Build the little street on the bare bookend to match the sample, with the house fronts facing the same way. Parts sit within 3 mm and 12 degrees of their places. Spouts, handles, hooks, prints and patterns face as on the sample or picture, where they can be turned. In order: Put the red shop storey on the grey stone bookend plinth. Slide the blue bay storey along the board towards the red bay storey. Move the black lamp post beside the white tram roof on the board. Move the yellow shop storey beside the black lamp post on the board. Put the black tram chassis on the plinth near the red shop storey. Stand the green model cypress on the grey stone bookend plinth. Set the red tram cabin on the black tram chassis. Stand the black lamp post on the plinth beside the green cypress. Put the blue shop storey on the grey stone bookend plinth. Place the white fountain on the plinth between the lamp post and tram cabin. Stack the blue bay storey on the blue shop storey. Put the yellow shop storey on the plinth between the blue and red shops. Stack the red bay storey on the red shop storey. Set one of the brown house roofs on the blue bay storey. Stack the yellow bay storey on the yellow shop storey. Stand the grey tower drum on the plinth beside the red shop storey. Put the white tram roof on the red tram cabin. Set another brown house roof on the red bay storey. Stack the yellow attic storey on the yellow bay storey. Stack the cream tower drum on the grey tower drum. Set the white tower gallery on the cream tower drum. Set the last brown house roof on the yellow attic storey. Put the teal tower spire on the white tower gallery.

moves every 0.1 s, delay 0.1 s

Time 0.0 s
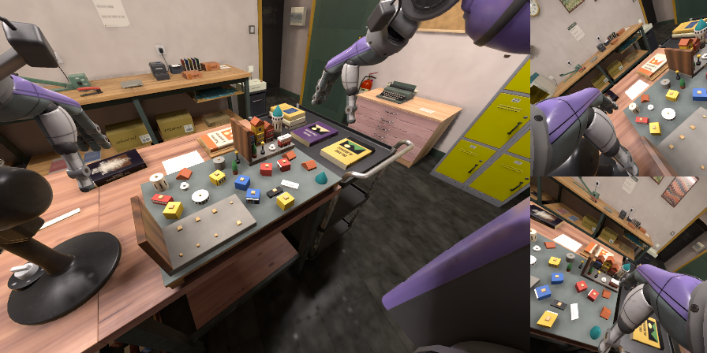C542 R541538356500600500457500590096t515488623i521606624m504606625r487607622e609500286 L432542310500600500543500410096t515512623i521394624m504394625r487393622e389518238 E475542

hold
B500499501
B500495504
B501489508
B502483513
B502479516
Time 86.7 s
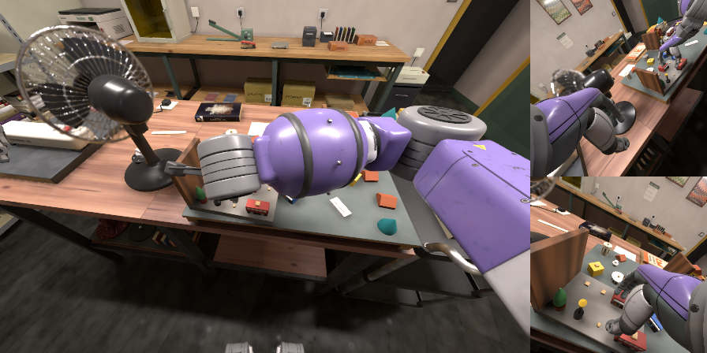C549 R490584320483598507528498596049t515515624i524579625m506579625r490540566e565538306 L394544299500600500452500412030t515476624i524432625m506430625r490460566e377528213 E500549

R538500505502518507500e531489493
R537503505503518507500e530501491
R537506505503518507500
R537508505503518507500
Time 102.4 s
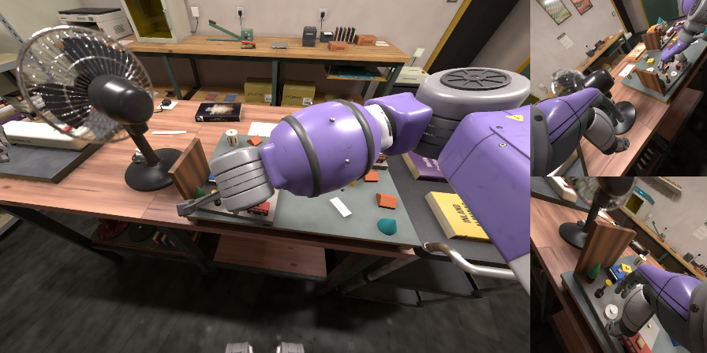C549 R482589315498600503470496595055t515512624i524582625m506581625r490540565e564528307 L394545299500600500452500412030t515476624i524432625m506430625r490460566e377528213 E500549

R516486509501511496500r500500501
R522489514500515494500
R524493516500518493500
R525496517500519493500e497491500
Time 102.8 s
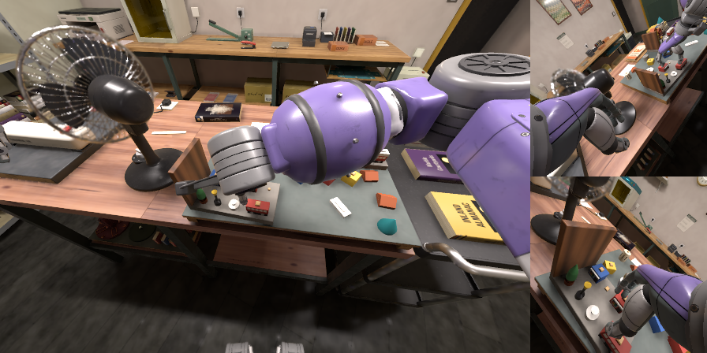C549 R489584320504600504486497599055t515511624i524582625m506582625r490540566e565525306 L394545299500600500452500412030t515476624i524432625m506430625r490460566e377528213 E500549

R525499516500518492500
R525501517499518492500
R524503516499518493500
R525505516498518493500e498494500
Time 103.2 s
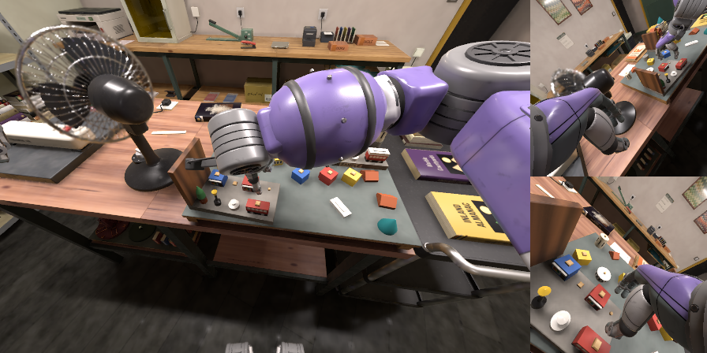C549 R500583326515599500512498599055t515511624i524582625m506582625r490540566e564523306 L394544299500600500452500412030t515476624i524432625m506430625r490460566e377528213 E500549

R526505517498518493500e496487499
R526505518498518493500e495485499
R526506517497518494500e493489500
R526508517496518494500e493490500
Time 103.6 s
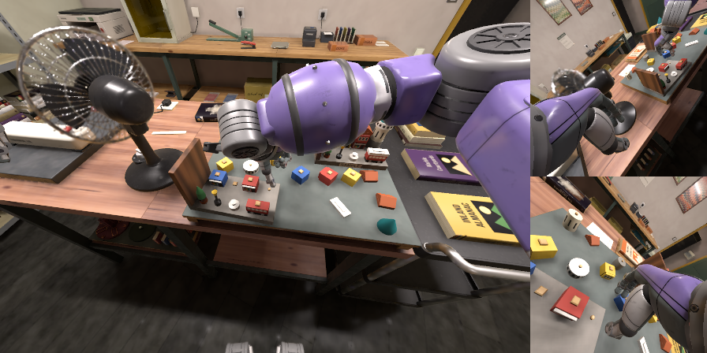C549 R511586333523597492537499593055t515511624i524582625m506582625r490540566e563519306 L394545300500600500452500412030t515476624i524432625m506430625r490460566e377528213 E500549

R526507517496518494500e492491500
R525505518497518494500e494496500
R526507517496518494500
R525505517496518495500
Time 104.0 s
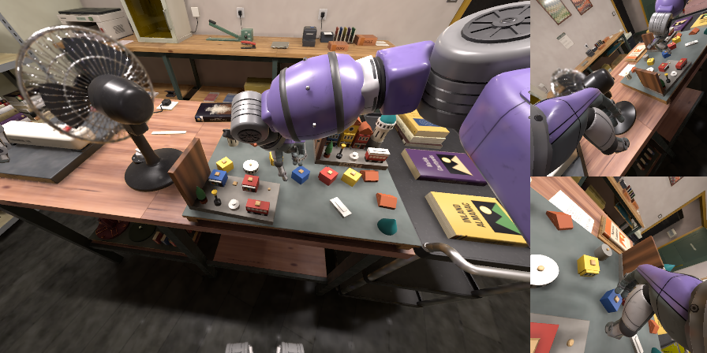C549 R521588339528594480559500580055t515511624i524582625m506582625r490540566e561516306 L394544299500600500452500412030t515476624i524432625m506430625r490460566e377528213 E500549

R521505513496514496500
R514503509497509498500
R507502504
hold
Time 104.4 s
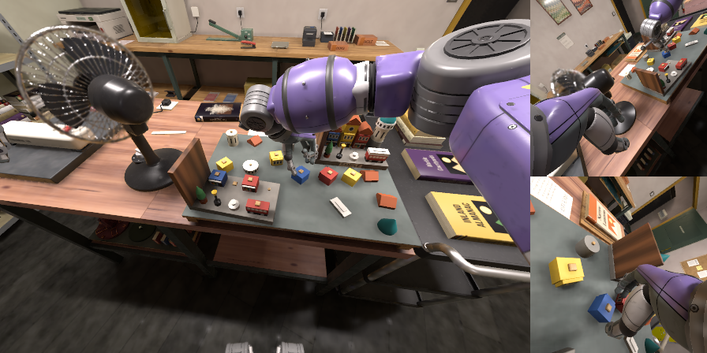C549 R529590344527591470573501568055t515511624i524582625m506582625r490540566e560520307 L394544299500600500452500412030t515476624i524432625m506430625r490460566e377528213 E500549

hold
R500504500501500499500
R500509501
R499515501
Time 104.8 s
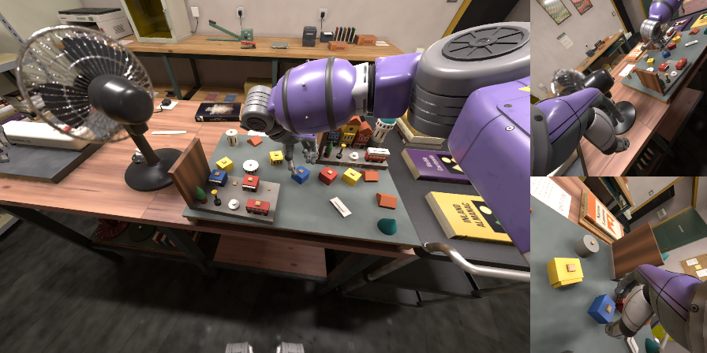C549 R529591344528591471573500568055t515511624i524582625m506582625r490540566e560520307 L394544299500600500452500412030t515476624i524432625m506430625r490460566e377528213 E500549

R499518500
R500517499
R500512500t500504501i500497500m500498501
R500507500t500506501i500495500m500495501
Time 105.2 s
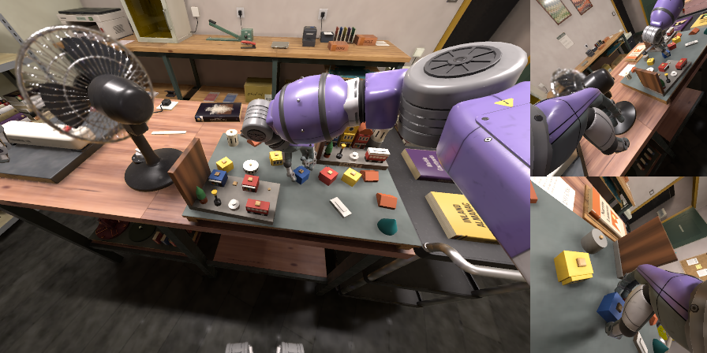C549 R529597344528591471573500568055t515512624i524582626m506581625r490540566e558524307 L394544299500600500452500412030t515476624i524432625m506430625r490460566e377528213 E500549

R500504500i500495500m500495500
Rt500504500i500495500m500494500
Rt500504500i500495500m500494500
Rt500504500i500494500m500495500
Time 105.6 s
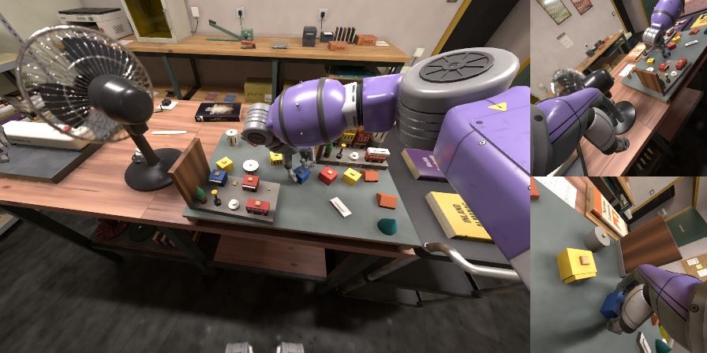C549 R529599344528591471573500568042t515518625i524575626m506575626r490540566e558526307 L394544299500600500452500412030t515476624i524432625m506430625r490460566e377528213 E500549

R499499500t500501500i500494500
R497497500500497500500t501505499i499497500m500497499e498494500
R495495499500492500500t502518496i499493498m500492497r500500498
R492494498500486500500t503530491i498488496m499487495r500500497
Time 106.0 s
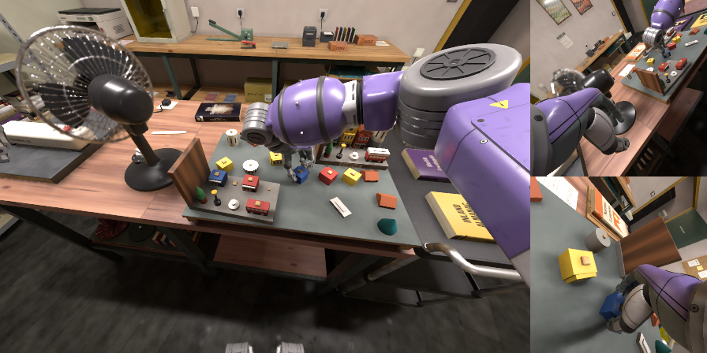C549 R528598344529591472570500572038t515519625i524572626m506572625r490540565e558524307 L394544299500600500452500412030t515476624i524432625m506430625r490460566e377528213 E500549

R489494497500482500500t503532490i498485496m499485495r500500497
R488494497500480500500t502532490i498484496m499484495r500500497
R488494497500480500500r500500497
R488494497500480500500r500500497
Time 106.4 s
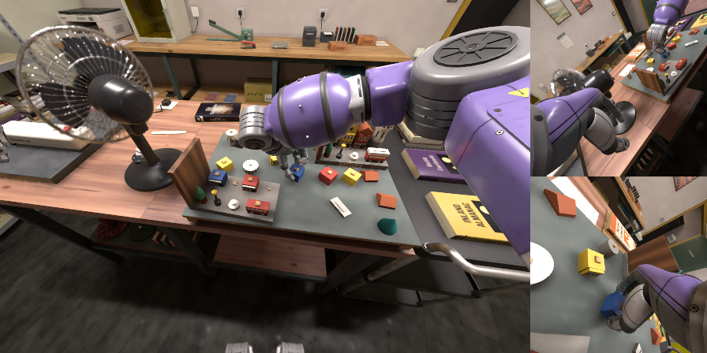C549 R524595343536591481548499588036t515521624i523572625m506572625r490540561e559520307 L394544299500600500452500412030t515476624i524432625m506430625r490460566e377528213 E500549

R488494497500479500500m500484494r500501497e503488498
R488495497500480500500
R488494497500480500500r500501497
R488495497499480500500
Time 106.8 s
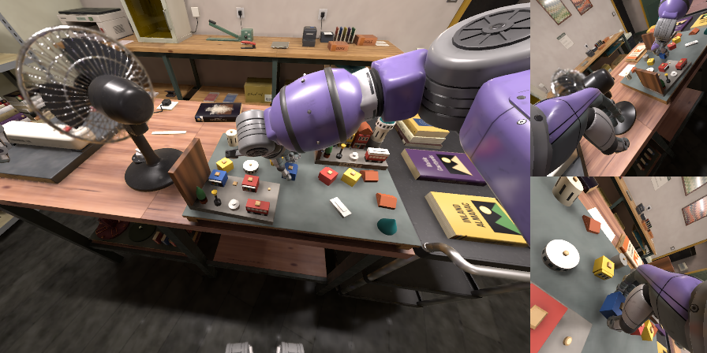C549 R519593343540591492520499598036t515521624i523572625m506572625r490541558e561516306 L394545299500600500452500412030t515476624i524432625m506430625r490460566e377528213 E500549

R489494497499480500500
R489494497500480500500t502531490r500501499
R489494497500480501500e506491497
R489495497500480501500
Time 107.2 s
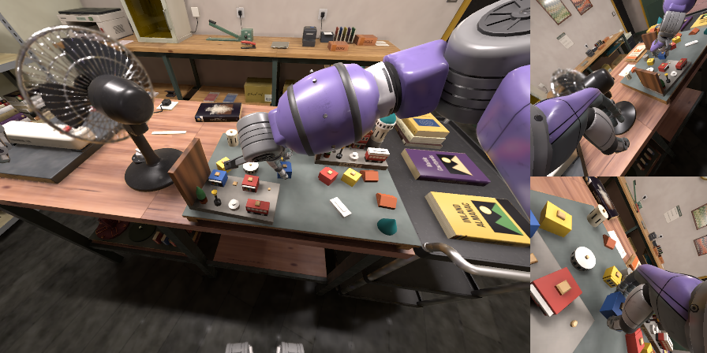C549 R515591342541591502495500600036t515521624i523572625m506572625r490542556e563514305 L394545299500600500452500412030t515476624i524432625m506430625r490460566e377528213 E500549

R489494497500481500500
R489494497500480500500
R489493498500480500500
R490493497500480500500e512491495
